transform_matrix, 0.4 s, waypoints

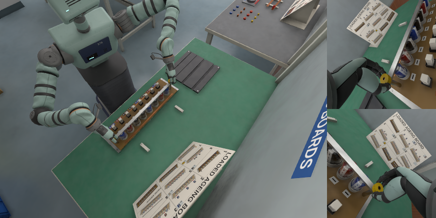R 643 -200 104, 0 -1 -100, 97 26 -1, 20, tips 13 23 105, 20 56 106, 4 56 105. L 554 241 104, -1 1 -100, -96 26 1, 21, tips 13 -22 104, 20 -56 105, 5 -54 105. Base. Camera 989 -126 832, -38 26 -89, 62 78 -3
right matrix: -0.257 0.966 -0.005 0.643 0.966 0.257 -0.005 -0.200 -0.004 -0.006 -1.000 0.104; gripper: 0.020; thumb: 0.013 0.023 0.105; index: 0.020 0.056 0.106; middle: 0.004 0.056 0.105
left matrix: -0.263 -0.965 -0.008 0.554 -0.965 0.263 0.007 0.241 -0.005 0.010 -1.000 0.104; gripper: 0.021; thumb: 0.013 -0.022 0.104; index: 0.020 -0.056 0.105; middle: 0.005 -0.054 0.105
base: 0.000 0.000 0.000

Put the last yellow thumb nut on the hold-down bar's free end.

right matrix: 0.508 0.861 -0.005 0.642 0.861 -0.508 -0.001 -0.199 -0.003 -0.004 -1.000 0.104; gripper: 0.006; thumb: 0.016 0.036 0.101; index: 0.018 0.046 0.103; middle: 0.004 0.048 0.103
left matrix: -0.871 -0.491 -0.001 0.554 -0.491 0.871 0.003 0.240 0.000 0.003 -1.000 0.104; gripper: 0.007; thumb: 0.013 -0.035 0.101; index: 0.019 -0.049 0.103; middle: 0.005 -0.049 0.103
base: 0.000 0.000 0.001
